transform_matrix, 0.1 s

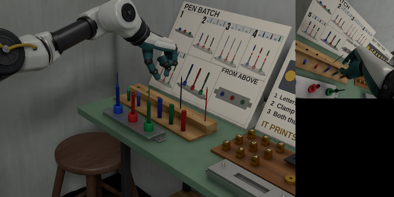R 518 -472 151, 14 -7 -99, 90 -40 16, 4, tips 15 34 124, 15 61 126, 6 43 73, -10 40 65, -21 39 59. Base. Camera -445 -1088 579, 75 52 -40, 57 -82 0
matrix: 0.408 0.901 0.145 0.518 0.913 -0.403 -0.067 -0.472 -0.002 0.159 -0.987 0.151; gripper: 0.004; thumb: 0.015 0.034 0.124; index: 0.015 0.061 0.126; middle: 0.006 0.043 0.073; ring: -0.010 0.040 0.065; little: -0.021 0.039 0.059
base: 0.000 0.000 0.000

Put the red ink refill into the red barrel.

matrix: 0.352 0.929 0.114 0.536 0.936 -0.349 -0.048 -0.538 -0.005 0.124 -0.992 0.152; gripper: 0.005; thumb: 0.015 0.032 0.124; middle: 0.006 0.043 0.074; little: -0.021 0.040 0.059
